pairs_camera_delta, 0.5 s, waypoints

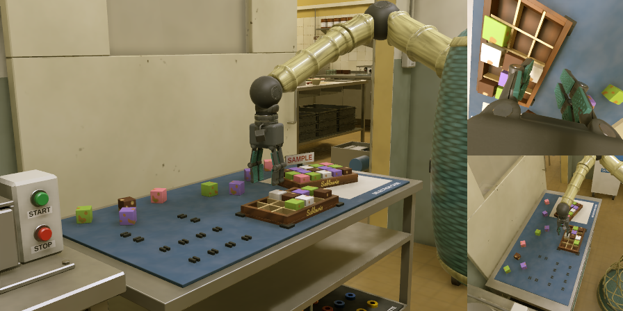R 92 58 1403, 3 98 19, -83 -8 55, 52. Camera 427, -2 -98 -19

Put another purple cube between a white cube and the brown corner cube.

position x=-76 y=-17 z=+130 rotation rx=+0.1 ry=-11.2 rz=-2.1
